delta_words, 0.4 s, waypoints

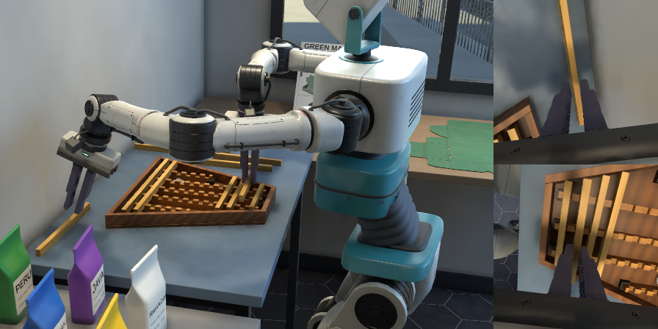R 23 696 1571, 0 100 1, -98 0 19, 10. L -382 710 1424, -33 94 8, -91 -34 22, 16. Base. Camera 1617, 1 39 92, 100 -2 0

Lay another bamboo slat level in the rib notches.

R down 11 near 4 cw 2 close 10 L right 0 B500500500
